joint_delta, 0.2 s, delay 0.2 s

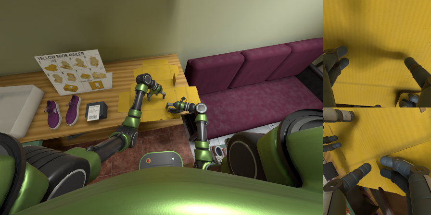R joints 10 -11 108 81 -77 98, 484 -88 34, 27 61 -74, -30 -68 -67, 14, tips 0 -19 145, 12 14 145, -12 12 144. L joints -18 21 87 36 -91 116, 587 -1 29, 0 1 -100, 4 -100 -1, 98, tips 0 57 146, 12 -58 147, -12 -57 147. Torso joints 587. Base. Camera 124 -6 775, 45 -4 -89, -8 -100 0

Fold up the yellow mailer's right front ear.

R499499493502502494512t500500500i500510504m500514504 L499503505498493506501t500501500i500500500m500501500 B500500500
